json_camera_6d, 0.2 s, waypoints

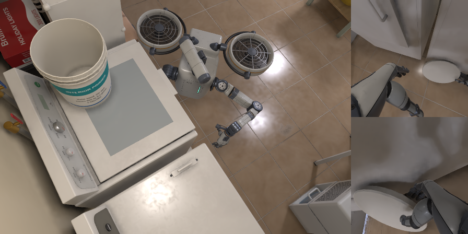R -38 111 2139, 56 81 -16, -77 58 26, 54, tips 15 12 124, 21 81 126, 4 82 125, -12 82 122, -27 84 109. L 279 132 1731, -24 -15 96, 23 -97 -10, 96, tips 15 12 123, 21 -106 124, 4 -106 125, -13 -107 122, -28 -104 102. Camera 2167, 10 -35 -93
{"right": {"position": [-0.038, 0.111, 2.139], "rotation": [-0.310, 0.021, -0.951, -0.770, 0.581, 0.264], "gripper": 0.054, "thumb": [0.015, 0.012, 0.124], "index": [0.021, 0.081, 0.126], "middle": [0.004, 0.082, 0.125], "ring": [-0.012, 0.082, 0.122], "little": [-0.027, 0.084, 0.109]}, "left": {"position": [0.279, 0.132, 1.731], "rotation": [-0.943, -0.199, -0.268, 0.232, -0.968, -0.097], "gripper": 0.096, "thumb": [0.015, 0.012, 0.123], "index": [0.021, -0.106, 0.124], "middle": [0.004, -0.106, 0.125], "ring": [-0.013, -0.107, 0.122], "little": [-0.028, -0.104, 0.102]}}

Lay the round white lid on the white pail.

{"right": {"position": [-0.022, 0.131, 2.133], "rotation": [-0.310, 0.023, -0.951, -0.771, 0.580, 0.265], "gripper": 0.054, "thumb": [0.014, 0.012, 0.124], "index": [0.021, 0.081, 0.126], "middle": [0.004, 0.082, 0.125], "ring": [-0.012, 0.082, 0.122], "little": [-0.027, 0.084, 0.109]}, "left": {"position": [0.279, 0.132, 1.731], "rotation": [-0.943, -0.199, -0.268, 0.232, -0.968, -0.096], "gripper": 0.096, "thumb": [0.015, 0.012, 0.123], "index": [0.021, -0.106, 0.124], "middle": [0.004, -0.106, 0.125], "ring": [-0.013, -0.107, 0.122], "little": [-0.028, -0.104, 0.102]}}
